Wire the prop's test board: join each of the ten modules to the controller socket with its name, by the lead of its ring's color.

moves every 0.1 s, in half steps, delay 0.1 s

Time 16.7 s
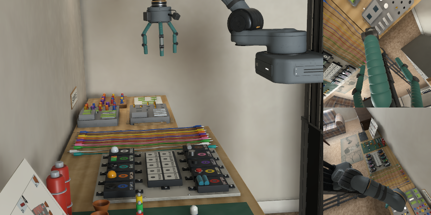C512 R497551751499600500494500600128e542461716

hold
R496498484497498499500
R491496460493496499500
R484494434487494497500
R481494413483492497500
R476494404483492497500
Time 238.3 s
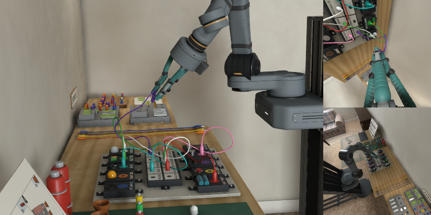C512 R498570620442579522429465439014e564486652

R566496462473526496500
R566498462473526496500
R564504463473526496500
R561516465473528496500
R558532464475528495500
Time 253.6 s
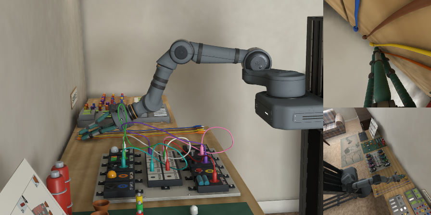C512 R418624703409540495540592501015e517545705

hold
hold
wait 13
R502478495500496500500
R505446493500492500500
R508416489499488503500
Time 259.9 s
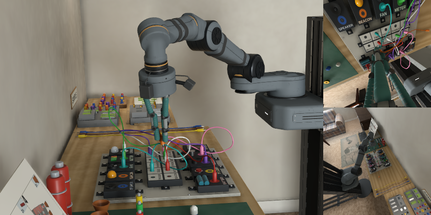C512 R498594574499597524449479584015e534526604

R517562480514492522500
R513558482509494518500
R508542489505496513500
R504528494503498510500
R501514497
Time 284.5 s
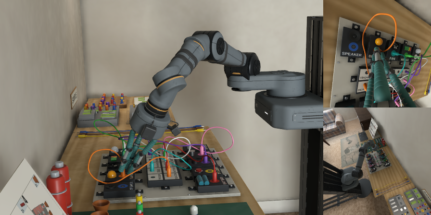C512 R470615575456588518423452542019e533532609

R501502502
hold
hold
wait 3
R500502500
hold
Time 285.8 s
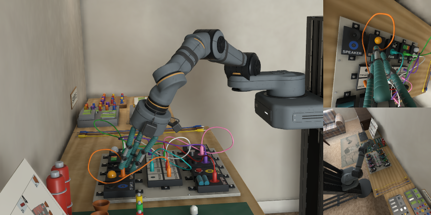C512 R473610574459589521422454542023e533529606

R536414495494514483500
R527418513489520479500
R513434529488524477500
R496456545486524476500
R484474557484524477500
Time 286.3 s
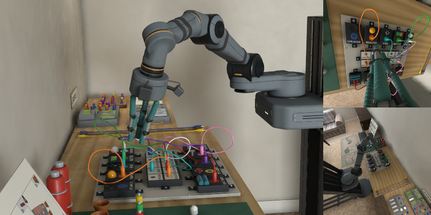C512 R478590578481597517424474560023e530518611

R477482565482526478500
R474486565478526480500
R474488565478526482500
R475488566478526484500
R477488565479526486500e469500576
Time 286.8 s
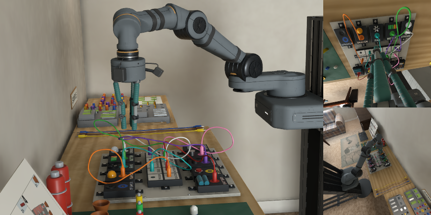C512 R471586597501600499439501579023e519516629

R476488564478528487500
R476490564477528489500
R475490566476528492500
R477488565476528492500
R477488565477528494500
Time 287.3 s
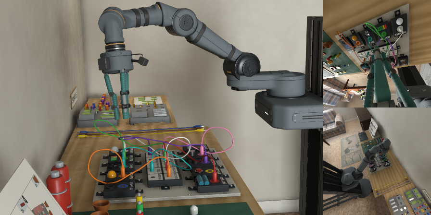C512 R464583615507597476463525589023e514514652

R476490564478528496500
R477492565477530498500
R475494566477530498500
R478496567478530500500
R477500565479530502500
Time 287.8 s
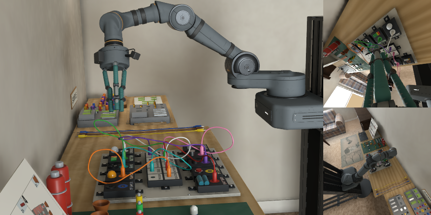C512 R458581633500589454489545588023e516511674

R477504565479530504500
R478506567479532504500
R478508567479532504500
R478510567480532505500e524498564
R478514567483532506500e525500559
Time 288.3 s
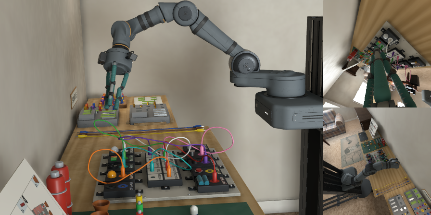C512 R451583651480578441513562577023e522509692

R478516567484532508500
R477518565484532508500
R477522565484534508500
R478524567486534507500
R478522567487534509500
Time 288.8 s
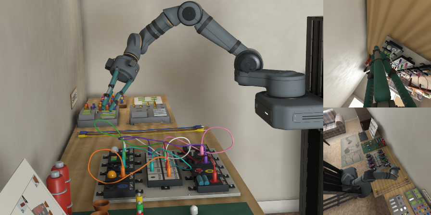C512 R445588670456567440530574560023e528509705

R477522565487534509500
R477524565488534508500
R475522566489536510500
R477522565489536510500
R478522567491536509500
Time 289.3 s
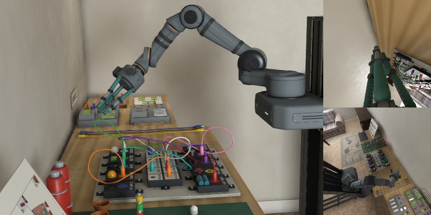C512 R439595689433555451540583539023e530513714

R476524568491536509500
R475524566491536509500e504526516
R475526562493536508500e500528509
R475530557493536508500e492530502
R473544543493538508500e478540489
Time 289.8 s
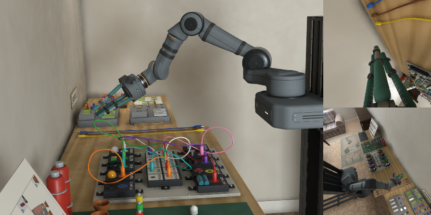C512 R433603707416547473544588518023e529521718

R472556528493536508500e471552479
R476560514496530506500
R481554507498526505500
R484540499498518505500
R488526495497512504500
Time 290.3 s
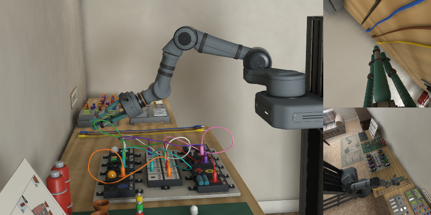C512 R428618711409542494542591503023e521535712

R494512496
hold
hold
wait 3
R499498498
hold
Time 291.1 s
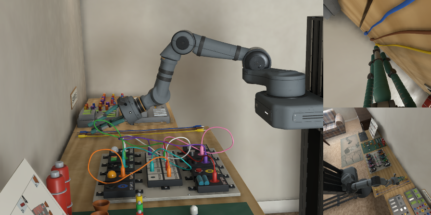C512 R427619711409541496541591501023e520536710

hold
hold
R483502502
R467506501503498501500
R460510500
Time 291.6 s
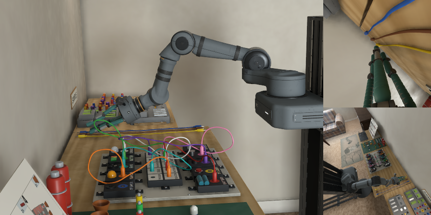C512 R423620711409541495541591502023e519538710

R464512500500498500500
R478514500
R489516501
R496514500
R500510500500500500477
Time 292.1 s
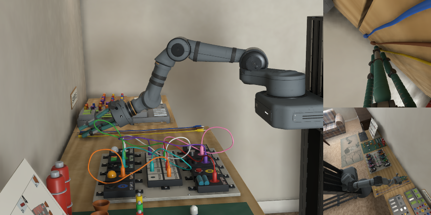C512 R417624711409541494541591503023e515543710

R500506500
R500508500500500500500
R502508504
hold
R501508502
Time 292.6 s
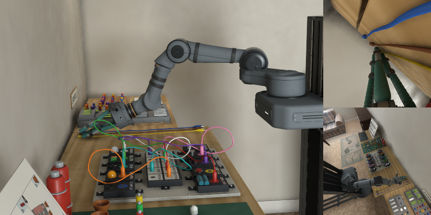C512 R417624710409540494540592503015e515544710

hold
hold
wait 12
R503478501503498496500
R504444495504494495500
R509414487507490496500
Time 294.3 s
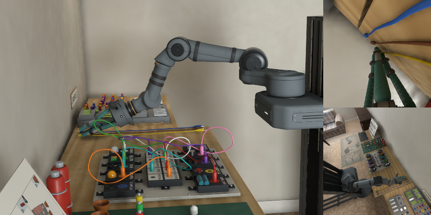C512 R418619710409542493541591505015e517538710

R516404478510486493500
R526410467512480489500
R535420455516476487500
R544440446520472486500
R551462438521470485500
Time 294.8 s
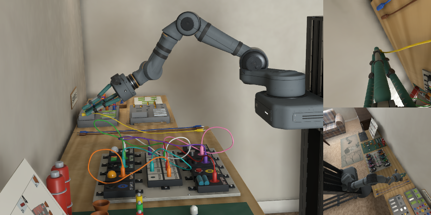C512 R426596700416552483547584526015e527515707

R552478435520470487500
R553486433520470487500
R555488432520470487500
R557488431520470487500
R558488433520470487500
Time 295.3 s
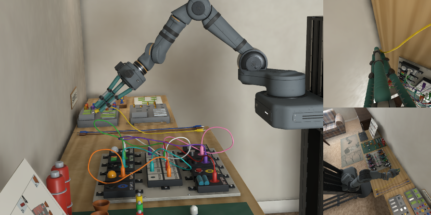C512 R441591682429565474545571554015e536502700

R558490433523470488500
R558492433523470488500
R559492432521470489500
R559492432522470491500
R558492433522470491500
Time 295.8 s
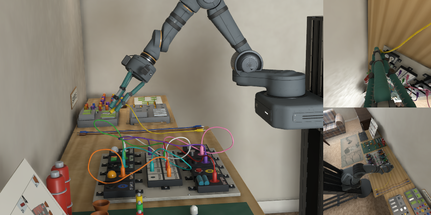C512 R456587665443577471532553579015e544492688

R559494432522470491500
R559498432524470490500
R559498432525470492500
R560498433523470493500
R560500433523470493500
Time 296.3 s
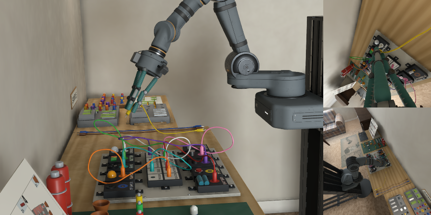C512 R472586646455586475510533594015e552487672

R562502433523470493500
R561502431524470494500
R559502432524470494500
R560504433524470494500
R560506433522470495500
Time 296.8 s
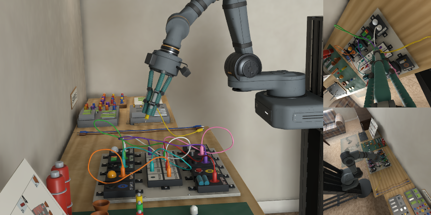C512 R489586627466592483483511598015e560485657

R561506431523470497500
R562506433523470497500
R560506433521470498500
R560506433521470498500
R560508433522470500500
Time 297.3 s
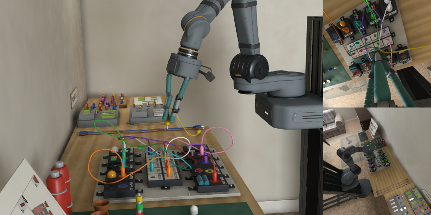C512 R506588609471595494456492589015e566485643

R559508432522470500500
R559508432522470500500
R559508434522472500500
R558512437522472500500
R555520441523470502500
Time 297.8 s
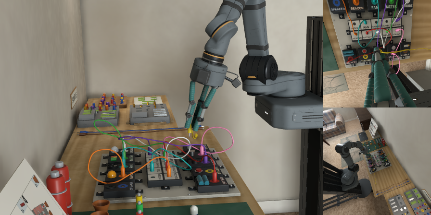C512 R523590590470595508433474570015e571486626

R547540447521470503500
R537556459519472502500
R526560471516476501500
R518556482512482501500
R511544490507486501500
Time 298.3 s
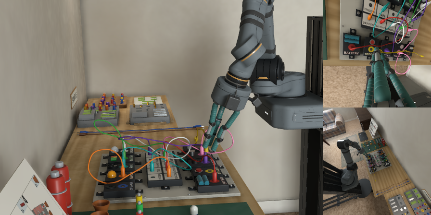C512 R532604580465592517420461546015e572493605

R506528495504490500500
R504512498
R502504499
hold
hold
hold
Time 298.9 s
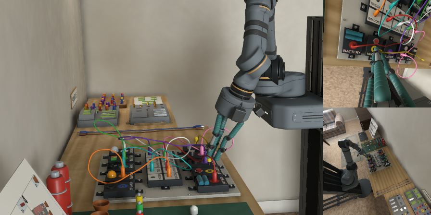C512 R533608579465592517418461542015e572495601

hold
hold
R498498501
hold
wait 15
R504514498505500504500
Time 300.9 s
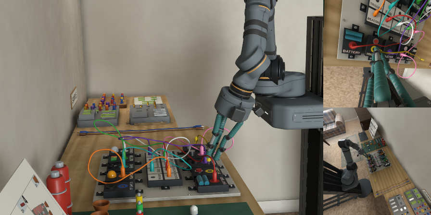C512 R533608579465592517418461542015e571494601

R506524495506500508500
R505520493
R503510496
R501508502
R499508503
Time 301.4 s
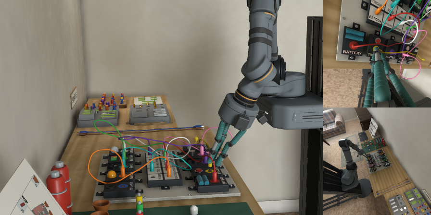C512 R534613579461590520420457541015e572498596

R500508500
R500508500
hold
R498502501500500500500
hold
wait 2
